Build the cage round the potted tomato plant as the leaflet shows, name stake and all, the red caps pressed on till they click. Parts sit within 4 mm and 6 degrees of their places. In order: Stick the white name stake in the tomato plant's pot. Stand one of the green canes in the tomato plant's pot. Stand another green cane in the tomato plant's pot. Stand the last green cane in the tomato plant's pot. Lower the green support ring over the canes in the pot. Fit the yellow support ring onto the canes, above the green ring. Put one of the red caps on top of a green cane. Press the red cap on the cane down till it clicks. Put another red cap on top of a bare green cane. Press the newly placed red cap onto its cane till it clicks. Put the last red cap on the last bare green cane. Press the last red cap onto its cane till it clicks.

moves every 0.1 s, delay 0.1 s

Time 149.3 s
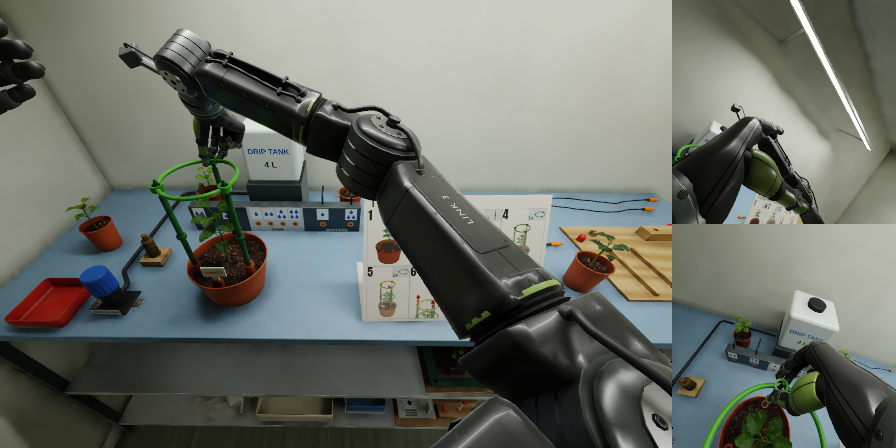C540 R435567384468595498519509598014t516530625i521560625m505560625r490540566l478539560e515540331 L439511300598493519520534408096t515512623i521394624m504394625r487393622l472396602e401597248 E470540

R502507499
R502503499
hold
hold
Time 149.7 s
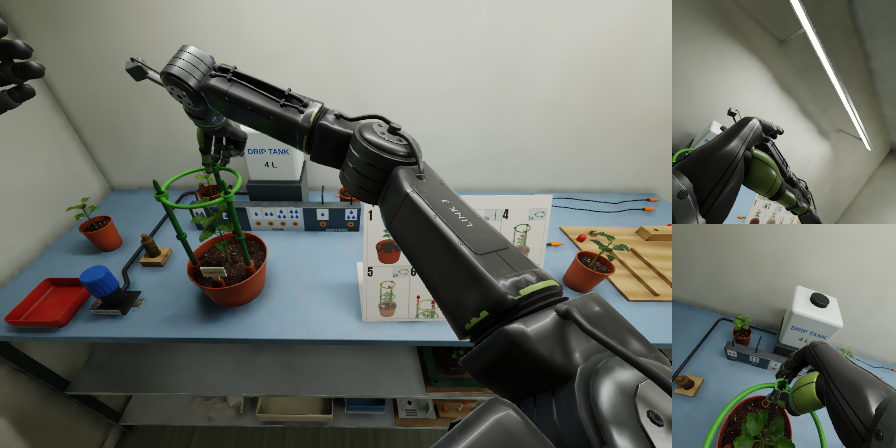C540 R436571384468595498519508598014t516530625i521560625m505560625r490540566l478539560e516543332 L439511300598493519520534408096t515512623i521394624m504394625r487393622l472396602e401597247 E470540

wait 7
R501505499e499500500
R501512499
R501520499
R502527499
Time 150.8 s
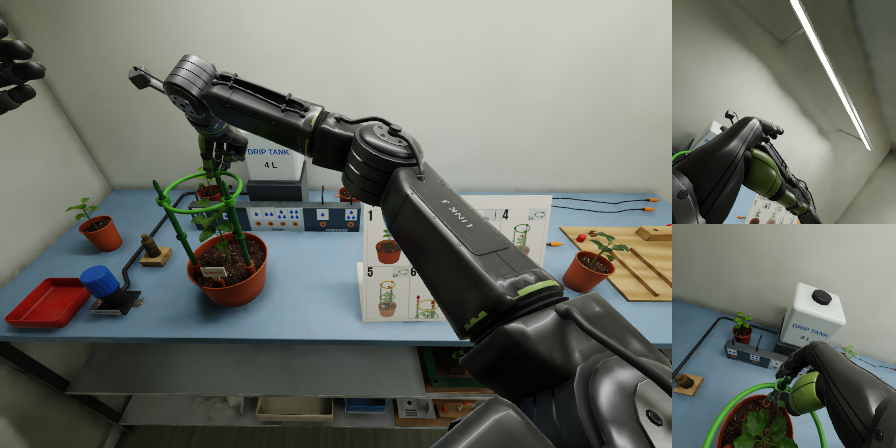C540 R435574384468595498518508598014t516530625i521560625m505560625r490540566l478539560e517543333 L439511300598493519520534408096t515512623i521394624m504394625r487393622l472396602e401597248 E470540

R502530499
R501530499500500501500
R501527499
R501522499
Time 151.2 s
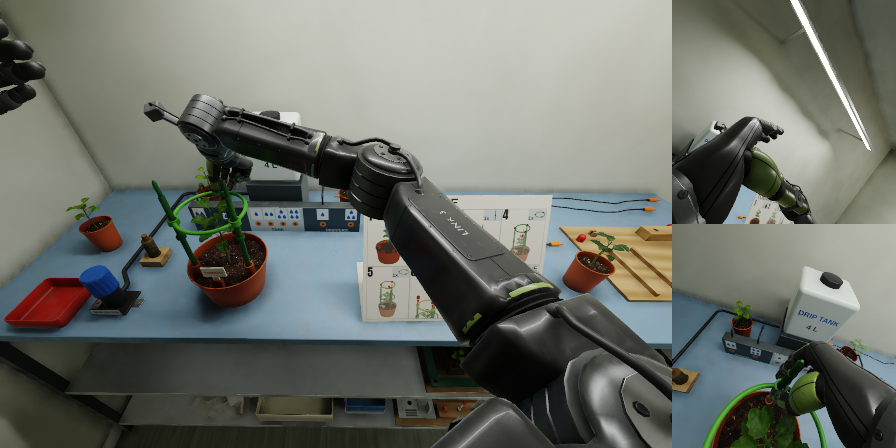C540 R435588384467594498518509598014t516530625i521560625m505560625r490540566l478539560e519551334 L439511300598493519520534408096t515512623i521394624m504394625r487393622l472396602e401597247 E470540

R501515499
R501509499
R502504499
R502501499
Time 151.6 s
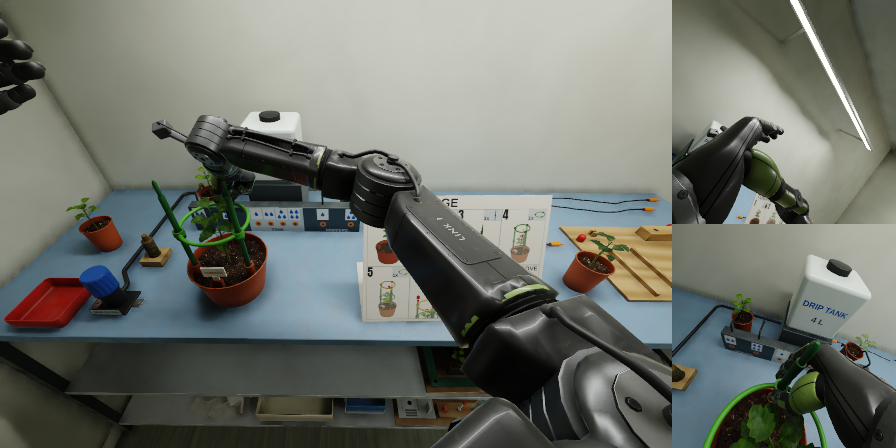C540 R435594384467594498518509598014t516530625i521560625m505560625r490540566l478539560e519555334 L439511300598493519520534408096t515512623i521394624m504394625r487393622l472396602e401597247 E470540

hold
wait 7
Rt496489499i500508500m500509500
Rt495483498m501508499
Rt496482497i499508499m501508498
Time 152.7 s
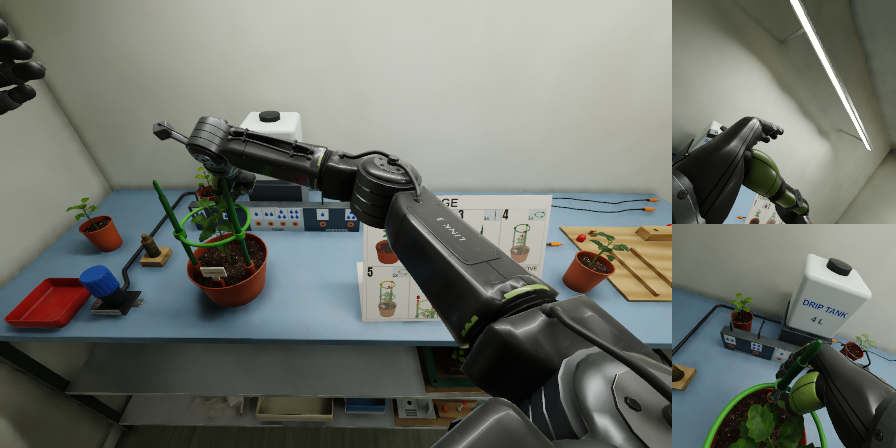C540 R435594384467594498518508598016t515530625i521561625m505562625r490540566l478539560e520555335 L439511300598493519520534408096t515512623i521394624m504394625r487393622l472396602e401597247 E470540

Rt498492499i500506500m500505500
R501499499t500502501i500502500m499500501
Rt500506502i500499500
Rm500497501
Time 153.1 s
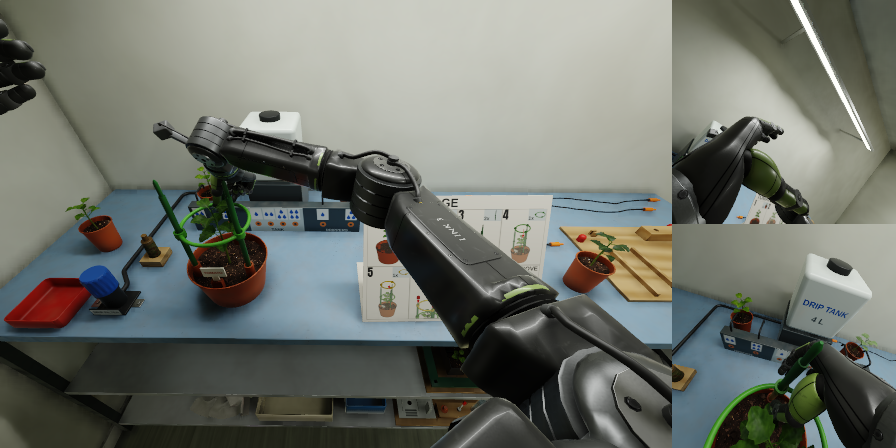C540 R435594384467594498518509598037t513518623i521570625m505570625r490540566l478539560e520555334 L439511300598493519520534408096t515512623i521394624m504394625r487393622l472396602e401597247 E470540

Rt500503501i500498500
Rm500499500
hold
hold
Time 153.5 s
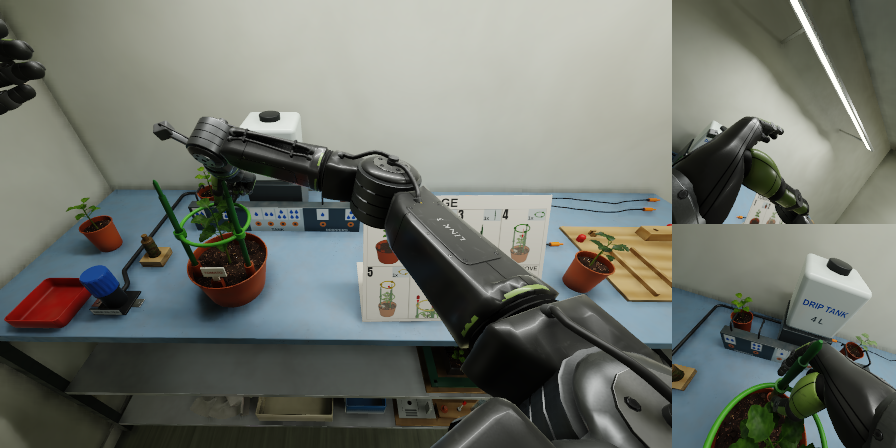C540 R435594384467594498518509598029t513523625i521567625m505567626r490540566l478539560e519555335 L439511300598493519520534408096t515512623i521394624m504394625r487393622l472396602e401597248 E470540

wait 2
R501496499
R501491499e498493499 Le500501500
R501481499
R502471499
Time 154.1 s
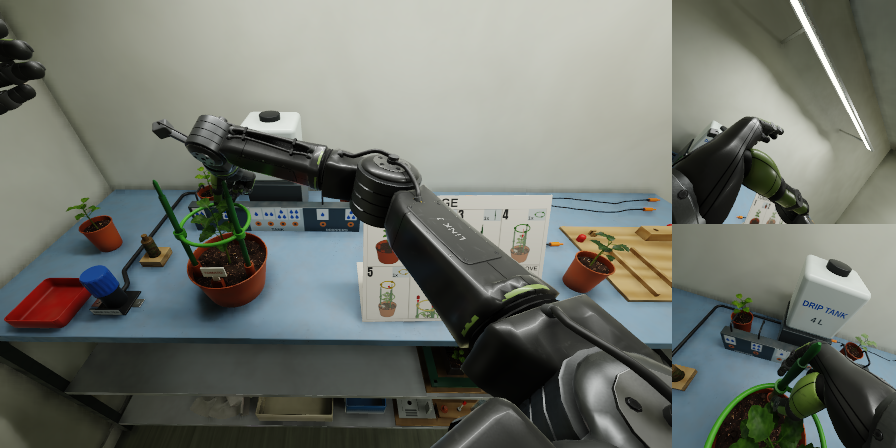C540 R435593384467594498518509598029t513523625i521567625m505567625r490540566l478539560e519554334 L439511300598493519520534408096t515512623i521394624m504394625r487393622l472396602e401597247 E470540

R501460498
R501452498
R501447498
R503447498e490470491
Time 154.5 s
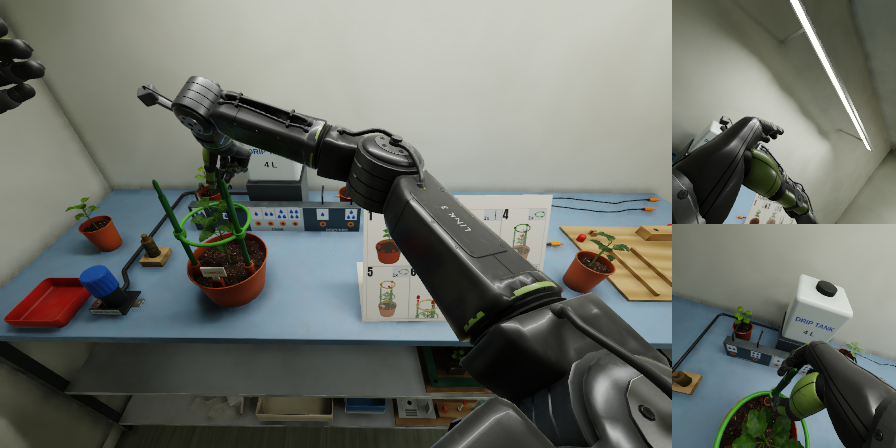C540 R436577384467594498519509598029t513523625i521567625m505567625r490540566l478539560e518546333 L439511300598493519520534408096t515512623i521394624m504394625r487393622l472396602e401597247 E470540

R509456498
R517469499501499499500
R528489502
R536504505500499500500
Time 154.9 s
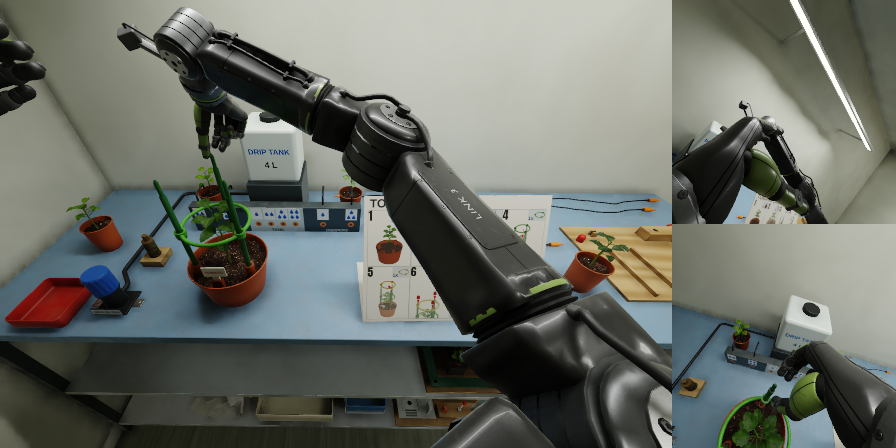C540 R439559384468595498518508598029t513523625i521567625m505567625r490540566l478539560e518536332 L439511300598493519520534408096t515512623i521394624m504394625r487393622l472396602e401597248 E470540

R542515508500499500500
R544519509
R545520509500499499500e544514508
R545519510e542512505
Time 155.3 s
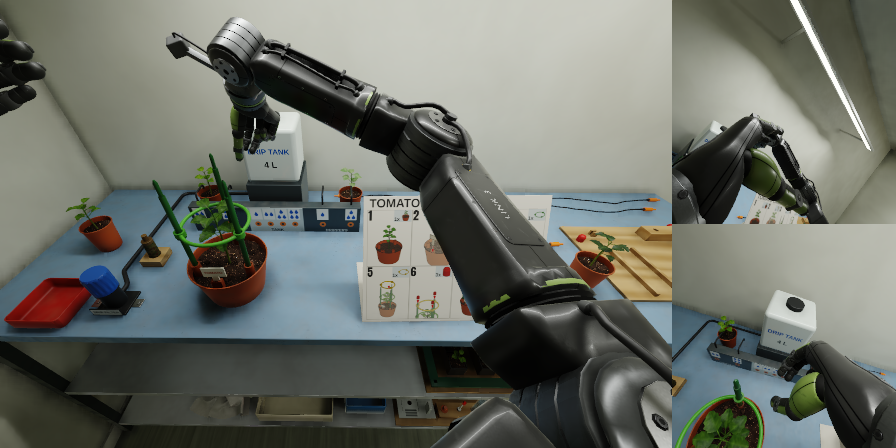C540 R455564387468595498517507598029t513523625i521567625m505567625r490540566l478539560e535542337 L439511300598493519520534408096t515512623i521394624m504394625r487393622l472396602e401597247 E470540

R543516509500499499500e540513502
R537512508e533511500
R526507505500499500500e523507499
R514503503e512504499
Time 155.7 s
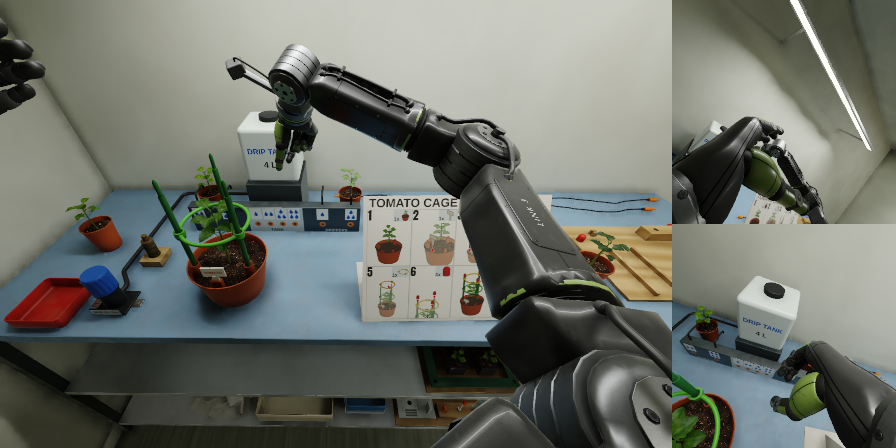C540 R473571391469595498516507599029t513523625i521567625m505567625r490540566l478539560e552546339 L439511300598493519520534408096t515512623i521394624m504394625r487393622l472396602e400597247 E470540

R506501500e503502500
hold
hold
hold
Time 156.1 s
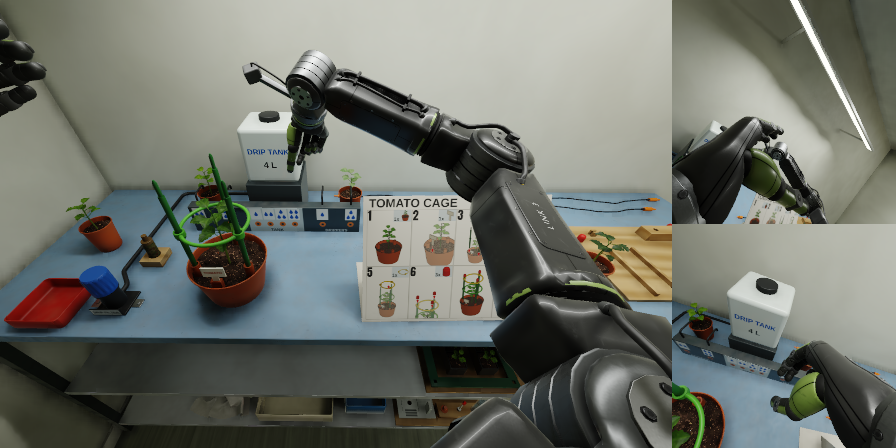C540 R477573392469595498515507599029t513523625i521567625m505567625r490540566l478539560e556548339 L439511300598493519520534408096t515512623i521394624m504394625r487393622l472396602e401597247 E470540

hold
hold
B499499500
B497496500
B494491500
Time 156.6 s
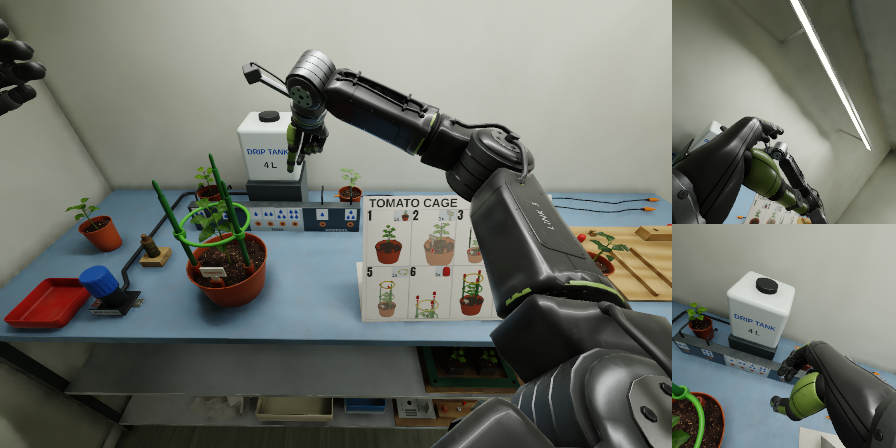C540 R477573392469595498515507599029t513523625i521567625m505567625r490540566l478539560e556547339 L439511300598493519520534408096t515512623i521394624m504394625r487393622l472396602e401597247 E470540

B490486500
B487481500
B483476500
B480471500
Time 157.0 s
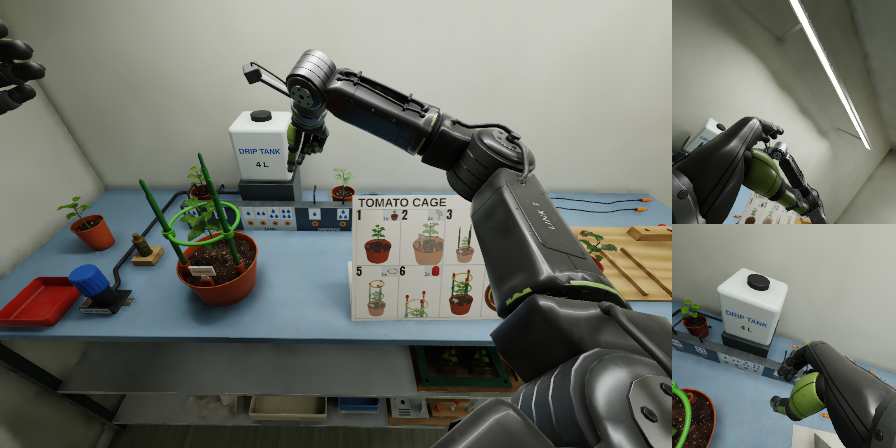C540 R478572392469595498515507599029t513523625i521567625m505567625r490540566l478539560e556547339 L439511300598493519520534408096t515512623i521394624m504394625r487393622l472396602e400597247 E470540

B477468500
B475464499
B472460499
B470457500
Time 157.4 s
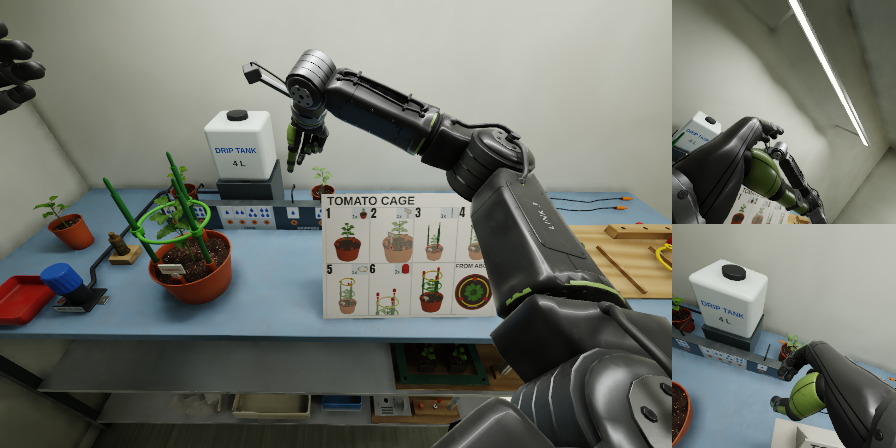C540 R477572392469595498515507599029t513523625i521567625m505567625r490540566l478539560e554547339 L439511300598493519520534408096t515512623i521394624m504394625r487393622l472396602e398597247 E470540

B468454500
B465450499
B463447499
B462445500
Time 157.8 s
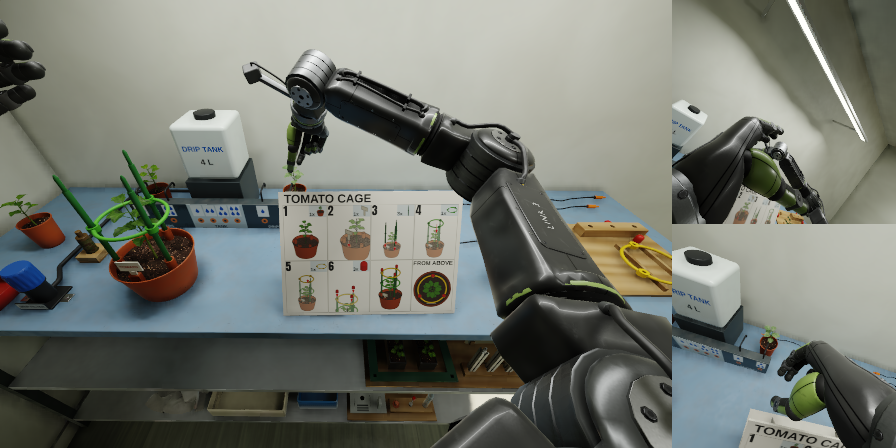C540 R477573392469595498515507599029t513523625i521567625m505567625r490540566l478539560e553547339 L439511300598493519520534408096t515512623i521394624m504394625r487393622l472396602e398597247 E470540

B460443500
B459442499
B458441499
B458440499
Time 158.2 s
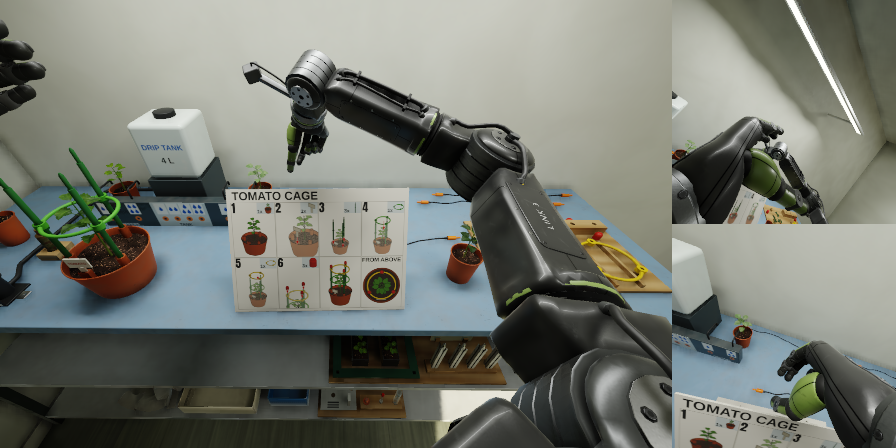C540 R477573392469595498515507599029t513523625i521567625m505567625r490540566l478539560e552547339 L439511300598493519520534408096t515512623i521394624m504394625r487393622l472396602e397597247 E470540

B458439500
B458439500
B458440499
B458441499
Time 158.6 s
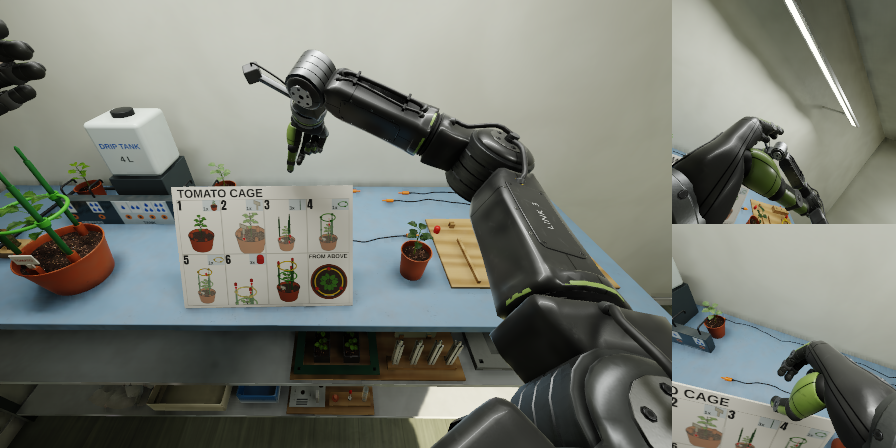C540 R477573392469595498515507599029t513523625i521567625m505567625r490540566l478539560e552547339 L439511300598493519520534408096t515512623i521394624m504394625r487393622l472396602e396597248 E470540

B459441500
B460443500
B462445499
B463447499
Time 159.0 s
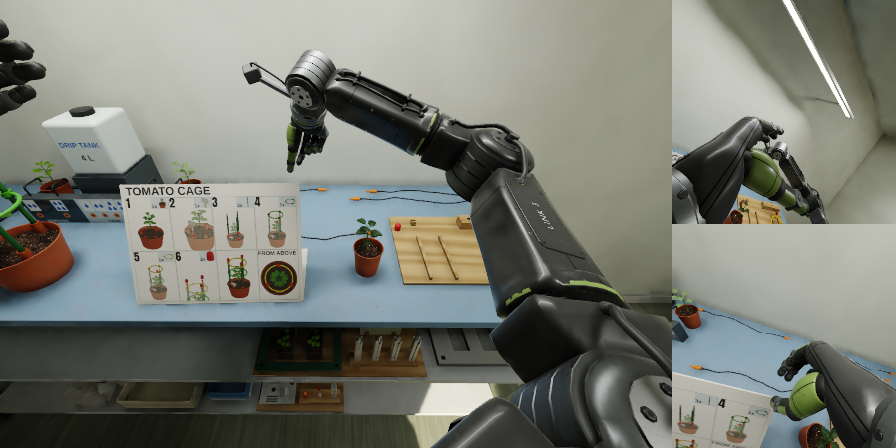C540 R477573392469595498515507599029t513523625i521567625m505567625r490540566l478539560e552547339 L439511300598493519520534408096t515512623i521394624m504394625r487393622l472396602e396597248 E470540

B465450500
B467453500
B469456499
B472460499
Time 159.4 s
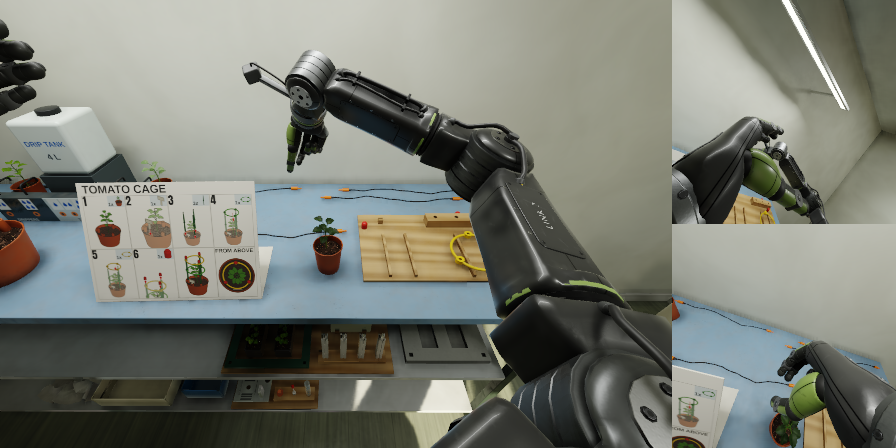C540 R477573393469595498515507599029t513523625i521567625m505567625r490540566l478539560e552547339 L439511300598493519520534408096t515512623i521394624m504394625r487393622l472396602e397597248 E470540

B474464500
B477467500
B480472500
B484476500
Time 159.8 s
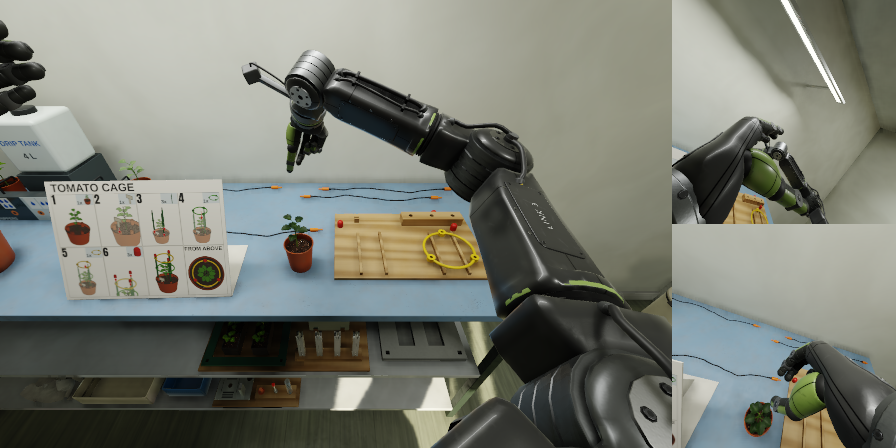C540 R477573393469595498515507599029t513523625i521567625m505567625r490540566l478539560e553547339 L439511300598493519520534408096t515512623i521394624m504394625r487393622l472396602e398597247 E470540

B487481500
B490485500
B493490500
B496495500
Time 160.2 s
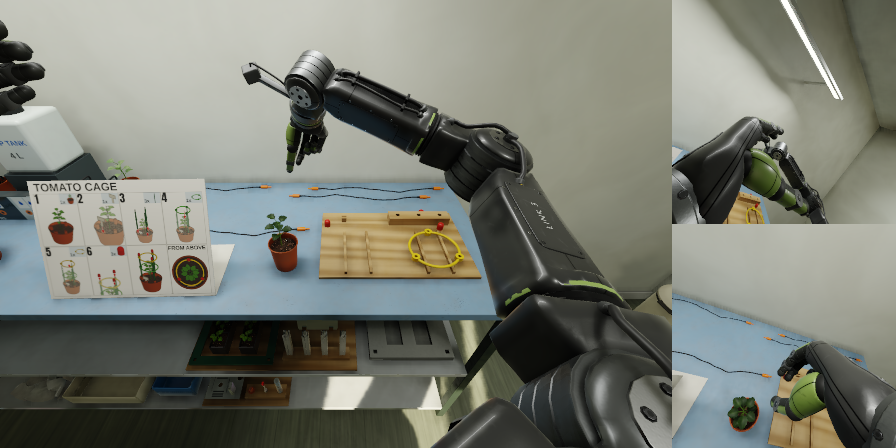C540 R477573393469595498515507599029t513523625i521567625m505567625r490540566l478539560e554547339 L439511300598493519520534408096t515512623i521394624m504394625r487393622l472396602e399597247 E470540

hold
hold
hold
hold
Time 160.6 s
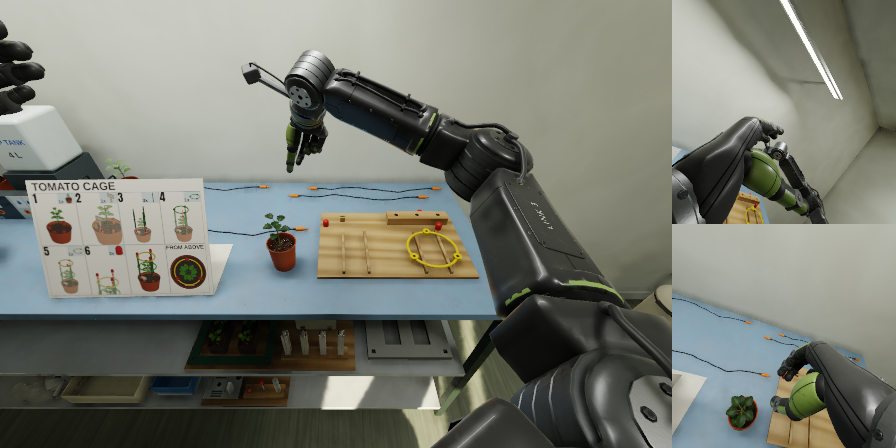C540 R477573392469595498515507599029t513523625i521567625m505567625r490540566l478539560e556547339 L439511300598493519520534408096t515512623i521394624m504394625r487393622l472396602e401597247 E470540

hold
R506501500t502500500i503503501m502504500
R512505501
R521512503t502500499
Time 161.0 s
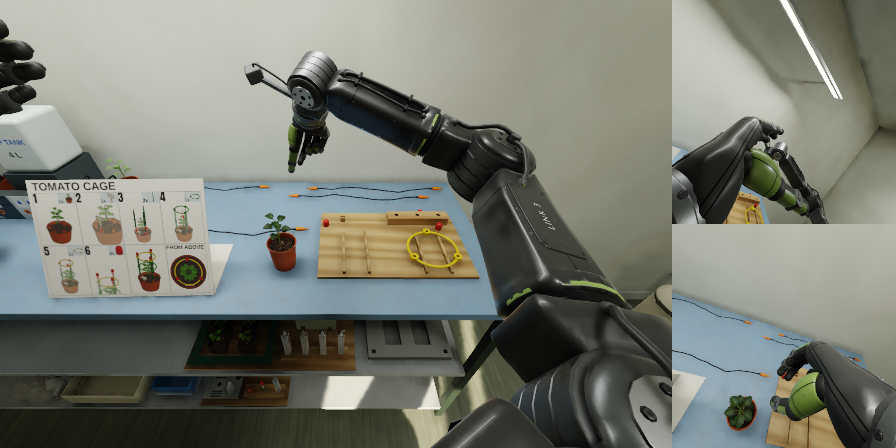C540 R479573393469595498515507599031t514523625i523569625m506569625r490540566l478539560e557548339 L439511300598493519520534408096t515512623i521394624m504394625r487393622l472396602e401597247 E470540

R529517505500499500500i500501500
R536520507501499499500
R539521507501499499500
R540522507
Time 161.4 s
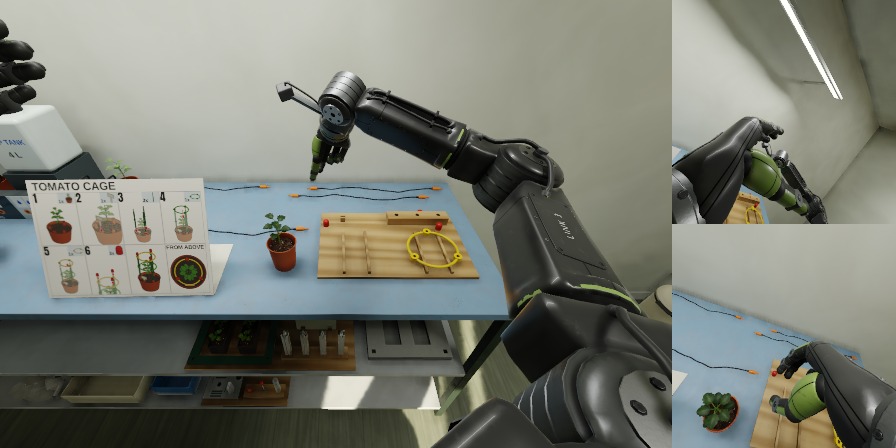C540 R492581396470595499514506599032t515523624i524570626m507571625r490540566l478539560e567552337 L439511300598493519520534408096t515512623i521394624m504394625r487393622l472396602e401597247 E470540

R539522507500499500500
R539522507500498500500e527506489
R539522507e527503487
R539521507501499499500e524505487
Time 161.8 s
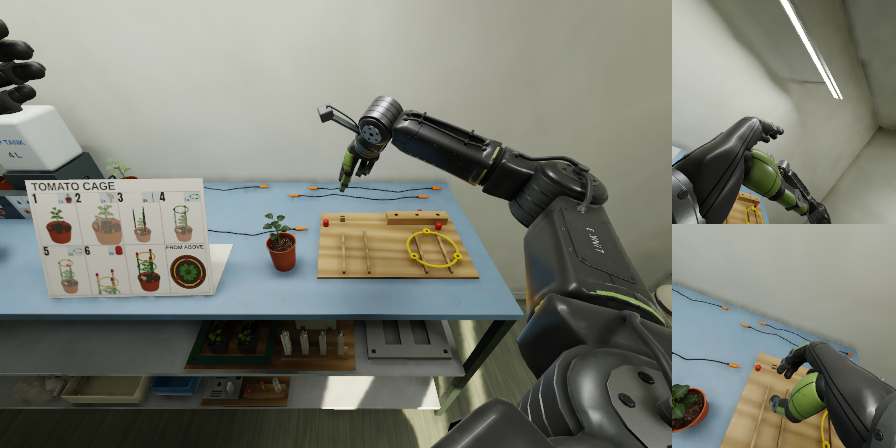C540 R509591399470595498512506599032t515523624i523570626m507571625r490540566l478539560e581556332 L439511300598493519520534408096t515512623i521394624m504394625r487393622l472396602e400597247 E470540

R539522507
R539522507
R539522508500499499500
R538522508
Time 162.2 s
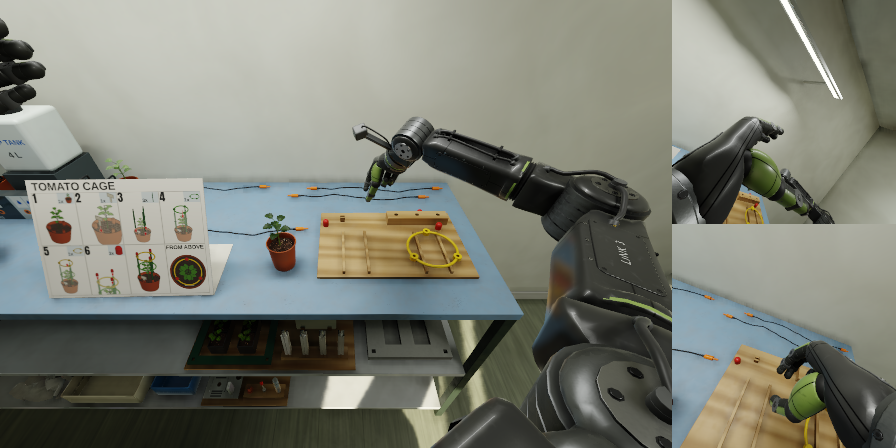C540 R526602403471596498511505599032t515523624i523570626m507571625r490540566l478539560e591559326 L439511300598493519520534408096t515512623i521394624m504394625r487393622l472396602e400597247 E470540

R538522507501499500500
R539521507501499500500
R539521507501499499500
R539521507
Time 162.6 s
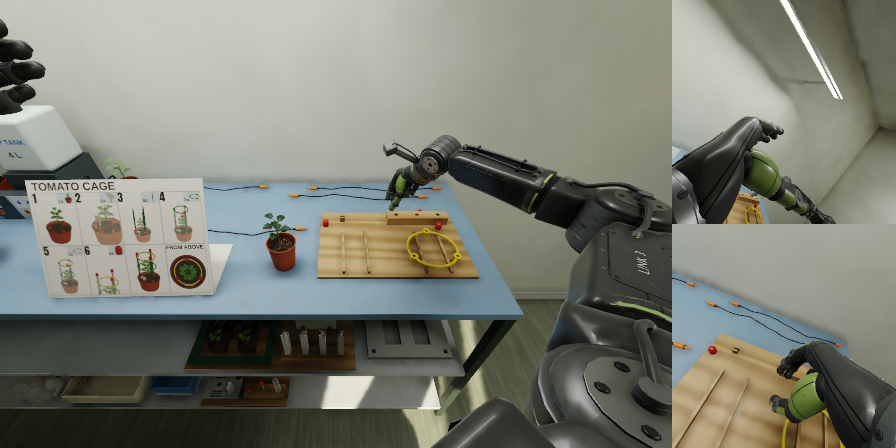C540 R543612407472596498509505599032t515523624i523570626m507571625r490540566l478539560e597561321 L439511300598493519520534408096t515512623i521394624m504394625r487393622l472396602e400597247 E470540

R539522507
R539522507501499499500
R538522507
R538521507
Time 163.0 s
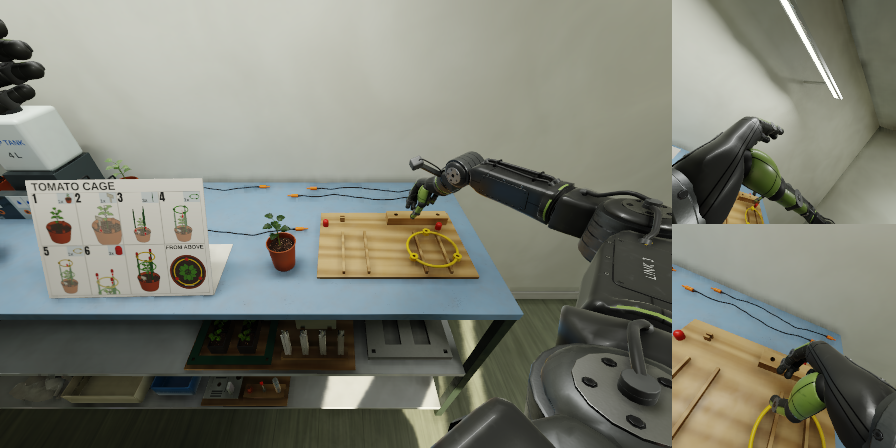C540 R560622411473596498508504600032t515523624i523570626m507571625r490540566l478539560e601562318 L439511300598493519520534408096t515512623i521394624m504394625r487393622l472396602e400597247 E470540

R536520507501499500500
R529516506
R521511504e495502504
R511505501500500499500e496500503
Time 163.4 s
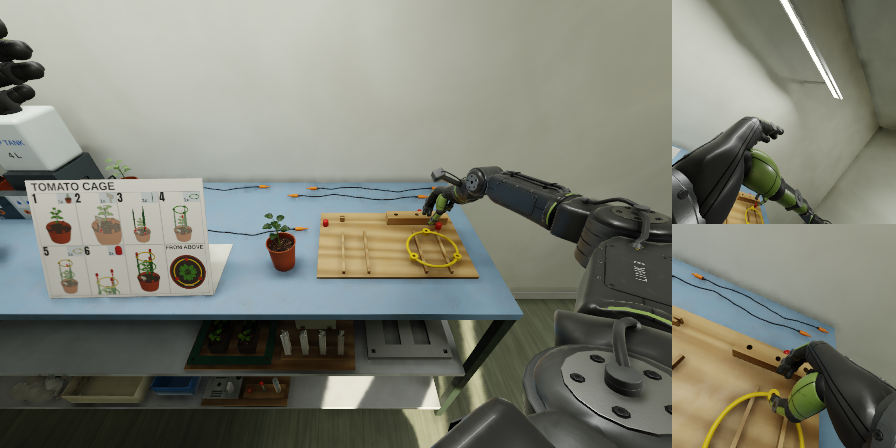C540 R574630414473596498507504600032t515523624i523570626m507571625r490540566l478539560e600565318 L439511300598493519520534408096t515512623i521394624m504394625r487393622l472396602e400597247 E470540

hold
hold
hold
hold
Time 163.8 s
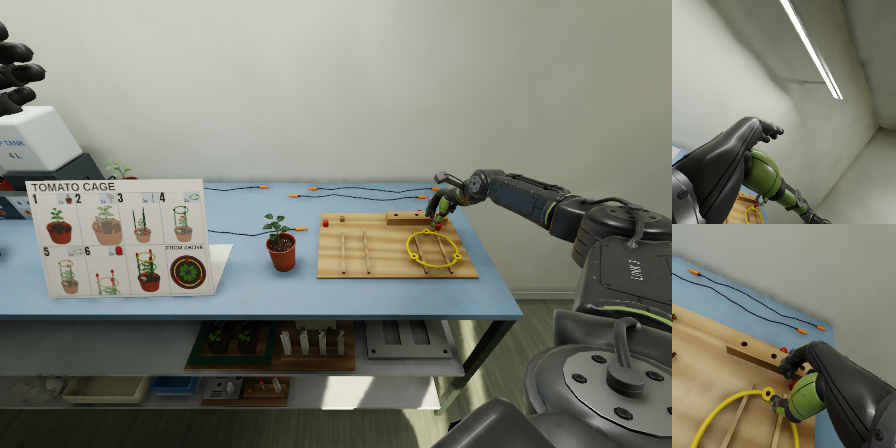C540 R576632414474596498507504600032t515523624i523570626m507571625r490540566l478539560e599565318 L439511300598493519520534408096t515512623i521394624m504394625r487393622l472396602e400597247 E470540

hold
R499498498
R498497498
hold
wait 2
